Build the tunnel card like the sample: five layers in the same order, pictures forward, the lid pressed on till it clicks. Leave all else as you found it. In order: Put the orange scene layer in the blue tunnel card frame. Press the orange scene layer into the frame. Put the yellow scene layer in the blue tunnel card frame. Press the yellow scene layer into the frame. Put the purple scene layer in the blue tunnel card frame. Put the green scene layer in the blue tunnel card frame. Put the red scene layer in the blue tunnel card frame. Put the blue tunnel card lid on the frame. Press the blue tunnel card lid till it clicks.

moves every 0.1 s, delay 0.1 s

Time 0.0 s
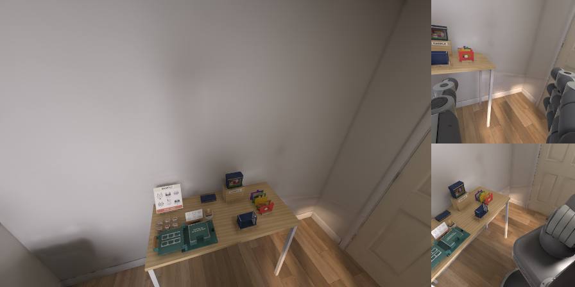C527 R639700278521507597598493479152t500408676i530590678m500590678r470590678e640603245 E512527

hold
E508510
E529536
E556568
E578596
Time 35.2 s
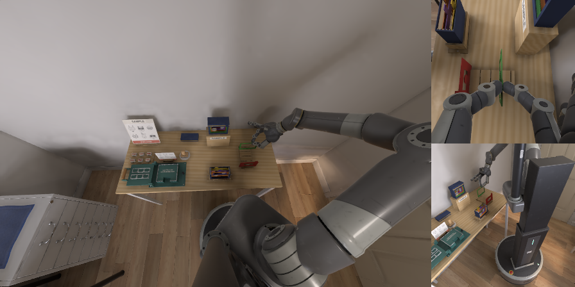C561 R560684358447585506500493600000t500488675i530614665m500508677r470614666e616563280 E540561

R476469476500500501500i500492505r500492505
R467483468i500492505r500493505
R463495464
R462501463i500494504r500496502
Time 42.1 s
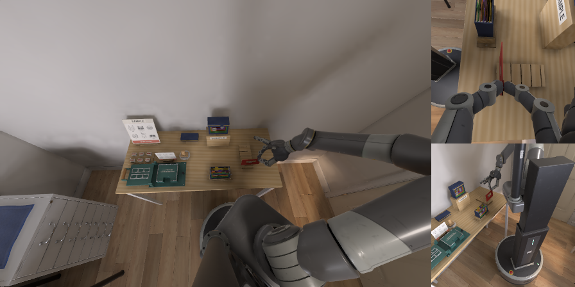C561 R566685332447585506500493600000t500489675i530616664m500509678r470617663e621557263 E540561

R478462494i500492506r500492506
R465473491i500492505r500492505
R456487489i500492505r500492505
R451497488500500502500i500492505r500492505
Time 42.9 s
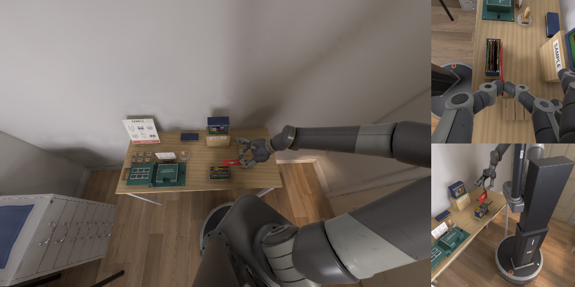C561 R532676323446584506500494600000t500489676i530598675m500509678r470599674e607544266 E540561

R465501490501500501500i500496501r500496502
R477501493
R489500497
hold
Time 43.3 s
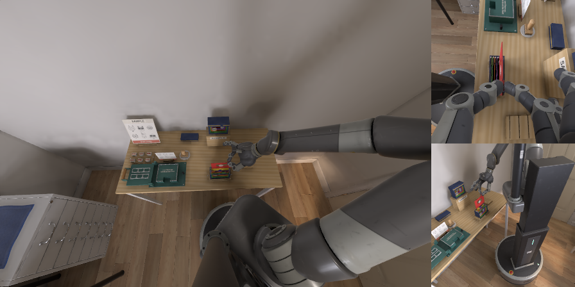C561 R521676320445584506500493600000t500490676i530594676m500509678r470595676e603543270 E540561

R500500500
hold
R500501500
R499506500500501501500
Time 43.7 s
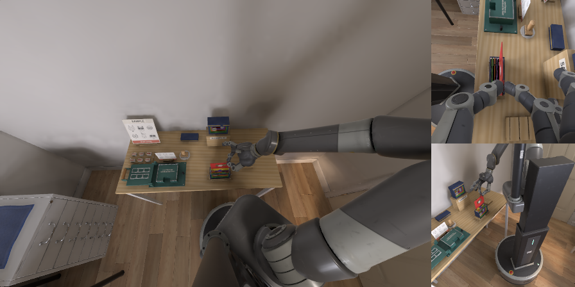C561 R520677320445583506500493600000t500490676i530594676m500509678r470595676e603543270 E540561

R498511499501502502500
R499513499
R500512499
R500513500
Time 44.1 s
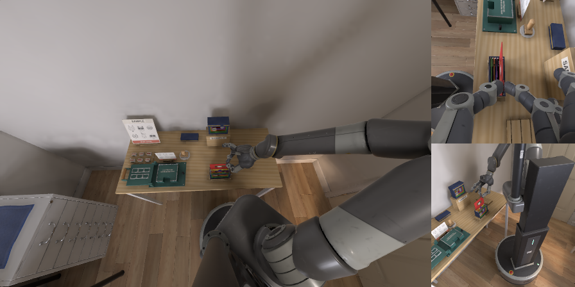C561 R520682320444582508502492600000t500490676i530594676m500509678r470595676e606548274 E540561

R500516500500500500500
R500523500
R500529500
R500531500
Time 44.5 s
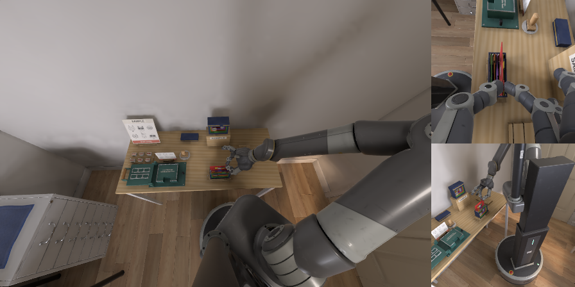C561 R520692320443582508502492600000t500490676i530594676m500509678r470595676e608556282 E540561

R500529500
R500524500
R500517500
R500509499
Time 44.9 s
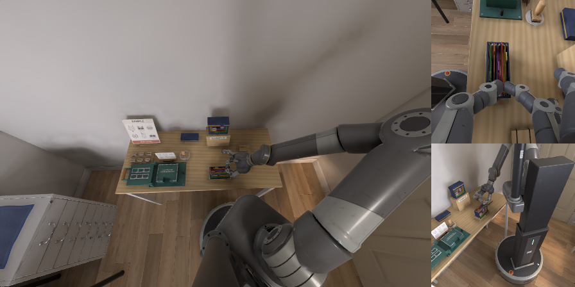C561 R520702320443582508502492600000t500490676i530594676m500509678r470595676e610565289 E540561

hold
hold
hold
hold
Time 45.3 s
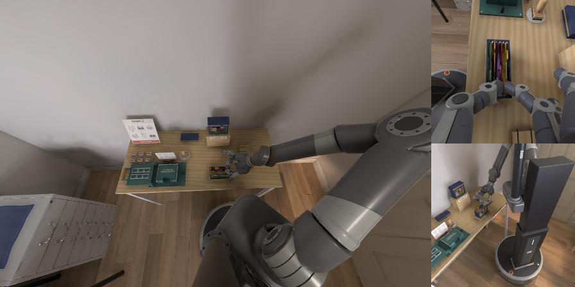C561 R520703320444582508502492600000t500490676i530594676m500509678r470595676e610565290 E540561

hold
R499499500
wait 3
Rt500504498m500493497
R499499499t500499500m500499500
R499497499t500498500m500501500
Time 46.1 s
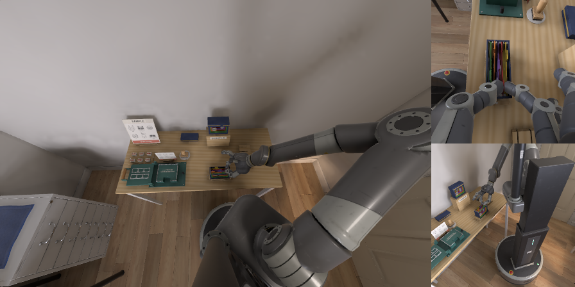C561 R520703320444582508502492600000t500489676i530594676m500510678r470595676e609565290 E540561

R500494500t500497500m500502500
R500488500t500496500m500504500
R499481501t500493500i500509496m500506500r500509496
R494477506t500495500i500519490m500504500r500519490
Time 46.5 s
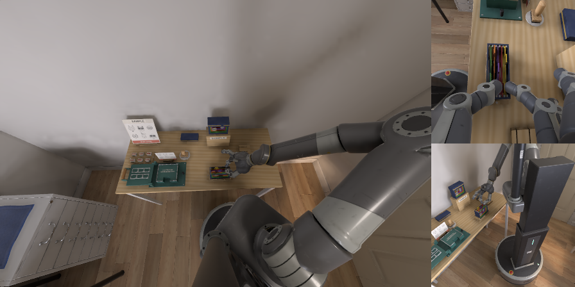C561 R519697320444582508502492600007t500484676i530596675m500514678r470597675e608560286 E540561

R490477510i500518490r500520488
R488482512i500516490r500516489
R489488511i500512491r500512491
R494495506i500510492r500508493
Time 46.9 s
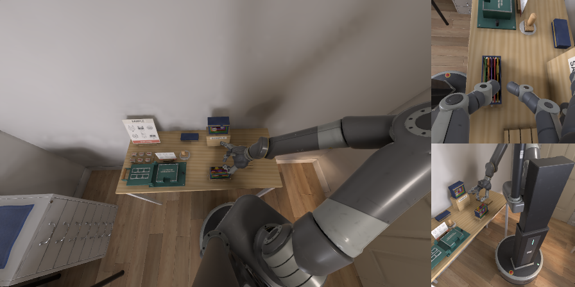C561 R515690325444582508502492600012t500482676i530618663m500516678r470619661e603554285 E540561

Rr500505496
hold
hold
Rt500499500m500501500
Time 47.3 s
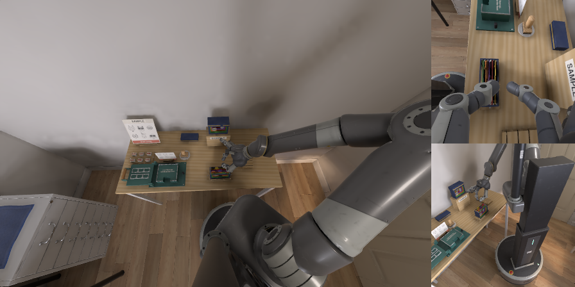C561 R514689325444582508502492600012t500482676i530624658m500516678r470625657e603554285 E540561

Rt500489504i500496503m500511503r500495504
Rt500469508i500486511m500533507r500487510
Rt500442504i500475517m500558504r500475517
Rt500438496i500472516m500549500r500472516
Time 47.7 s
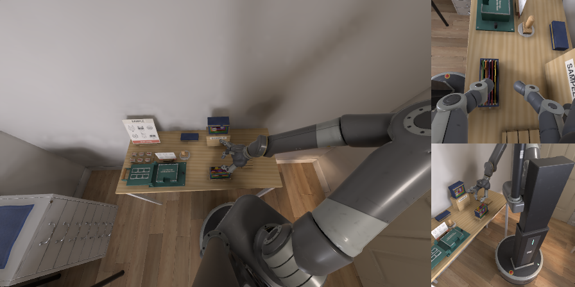C561 R514689325444582508502492600073t500453684i530611668m500549686r470611667e603554285 E540561

Rt500454492m500535494
Rt500476493m500522493
Rt500489496
hold
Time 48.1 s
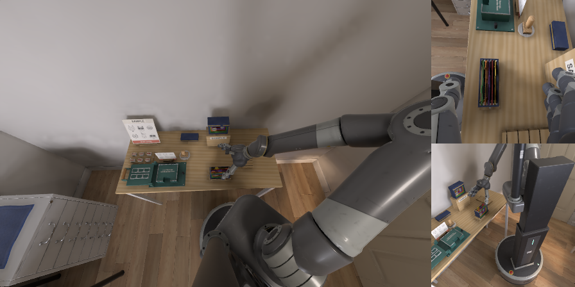C561 R514689325444582508502492600152t500410677i530591677m500588679r470591678e603554285 E540561

R498499501t500502499i500494501m500497500r500495501
R491500504499504500500m500495500r500494500
R482500508499509500500t500504499i500495500m500495500r500495500
R472500512499513499500t500501500i500501500m500501500r500501500
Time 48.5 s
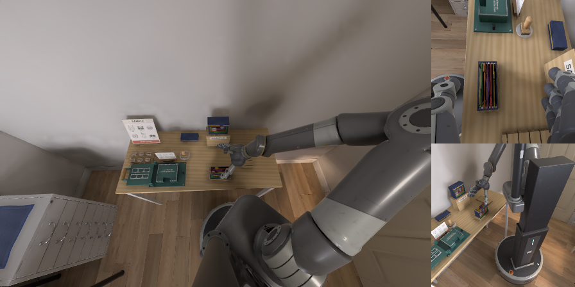C561 R510689327444582511509493599148t500412676i530585678m500584678r470585678e599554288 E540561

R466500514499515499500t500503501i500499500m500499500r500499500
R463500515498516499500t500502500i500498500m500499500r500498500
R463500515498517499500t500503501i500498500r500498500
R463499515499517499500t500506502i500497501m500497501r500497501
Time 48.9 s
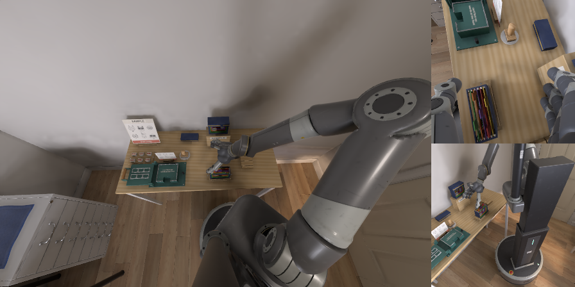C561 R495690334449584521533496594145t500415677i530584678m500583678r470584678e581551296 E540561

R463499515499517499500t500501500i500500499m500499500r500499500
R463500516499517499500t500503500i500499500m500498500r500498500
R462500517499516499500t500505501i500497501m500497501r500497501
R460500518498516499500t500497499i500501500m500502500r500501500e446498504
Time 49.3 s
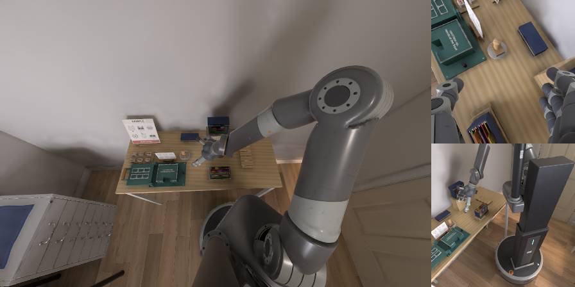C561 R478690341457585531556498583139t500419677i530582679m500581679r470581679e558548300 E540561

R460500520498517499500m500503499r500502499e451503504
R464501522499517498500e453505502
R469502523499517498500e451504497
R474502523498517499500
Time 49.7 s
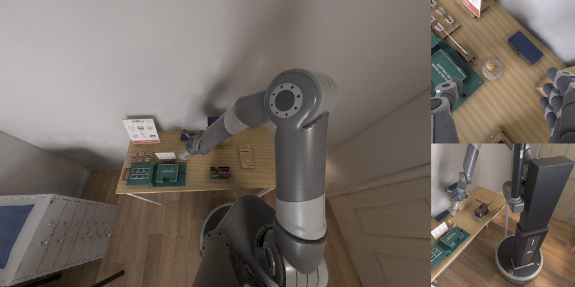C561 R461691353469587539577499564145t500415676i530583678m500584678r470583678e536550301 E540561

R478502524498517499500
R483503526499517499500
R487504527499517499500
R492506530498517499500
